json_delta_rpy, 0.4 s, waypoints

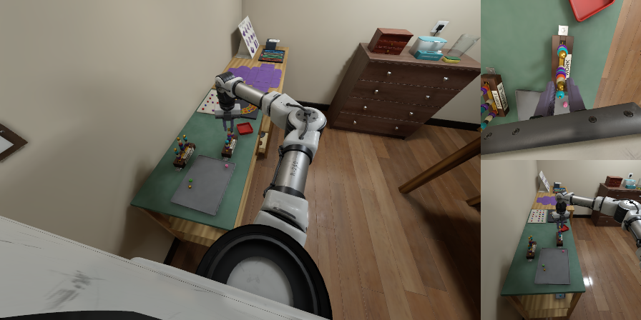R 816 229 138, 0 0 -100, 30 -95 0, 21. Base. Camera 243 19 658, 60 16 -79, 25 -97 0

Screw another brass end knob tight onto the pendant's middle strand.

{"arm": {"position": {"x": 0.1, "y": 0.1, "z": 0.4}, "rotation": {"roll": -0.1, "pitch": -0.3, "yaw": 52.6}}, "base": {"forward": -0.2, "left": 0.1, "turn_left": 0.0}}
